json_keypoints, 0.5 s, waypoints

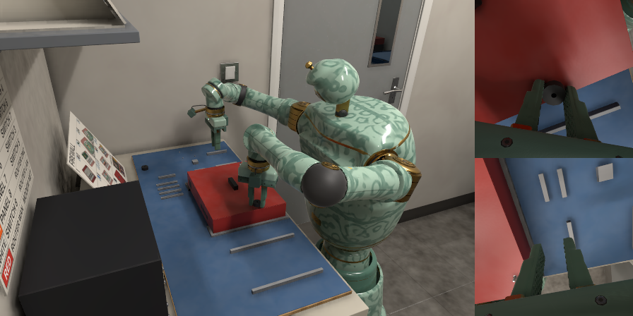R 427 -308 128, 0 0 -100, 0 -100 0, 24. L 408 36 87, 0 0 -100, -78 62 0, 25. Base. Camera 787 850 703, -32 -83 -46, -93 36 1
{"right": {"points": [427.6, -308.0, 248.4, 427.3, -286.5, 128.3, 427.5, -330.5, 128.5]}, "left": {"points": [407.7, 36.0, 207.2, 390.6, 49.7, 87.1, 425.4, 21.9, 87.3]}, "base": [0.0, 0.0, 0.000]}

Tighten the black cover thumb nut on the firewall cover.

{"right": {"points": [427.8, -308.5, 248.2, 427.4, -286.9, 128.1, 427.7, -330.9, 128.3]}, "left": {"points": [407.4, 35.6, 205.8, 409.6, 44.9, 85.8, 405.1, 25.4, 85.8]}, "base": [-0.1, 0.0, 0.000]}
